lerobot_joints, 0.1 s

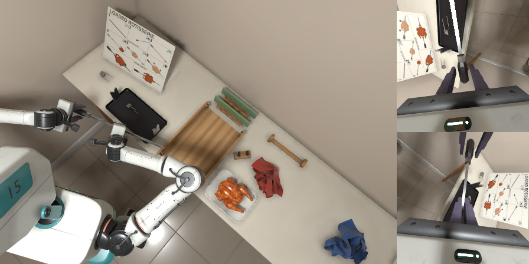R joints 116 35 -108 128 -115 53 14, 460 -11 201, 54 40 -74, 83 -9 55, 7. L joints 114 45 -103 124 -104 80 -14, 485 170 195, 50 4 -87, -86 9 -50, 44. Torso joints 390. Base. Camera 169 -391 1286, 33 1 -94, 27 -96 9
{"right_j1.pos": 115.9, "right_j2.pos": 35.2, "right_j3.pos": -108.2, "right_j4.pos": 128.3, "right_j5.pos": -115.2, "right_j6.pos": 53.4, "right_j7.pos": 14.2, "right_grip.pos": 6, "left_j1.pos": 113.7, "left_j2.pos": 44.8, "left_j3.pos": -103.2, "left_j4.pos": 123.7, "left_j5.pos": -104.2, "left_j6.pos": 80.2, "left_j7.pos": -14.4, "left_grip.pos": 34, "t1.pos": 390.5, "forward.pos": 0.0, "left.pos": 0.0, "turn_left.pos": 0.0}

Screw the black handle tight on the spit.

{"right_j1.pos": 116.0, "right_j2.pos": 35.1, "right_j3.pos": -108.1, "right_j4.pos": 128.4, "right_j5.pos": -115.2, "right_j6.pos": 53.5, "right_j7.pos": 14.4, "right_grip.pos": 0, "left_j1.pos": 111.7, "left_j2.pos": 51.3, "left_j3.pos": -101.6, "left_j4.pos": 124.5, "left_j5.pos": -102.7, "left_j6.pos": 73.6, "left_j7.pos": -20.5, "left_grip.pos": 34, "t1.pos": 390.5, "forward.pos": 0.0, "left.pos": 0.0, "turn_left.pos": 0.0}
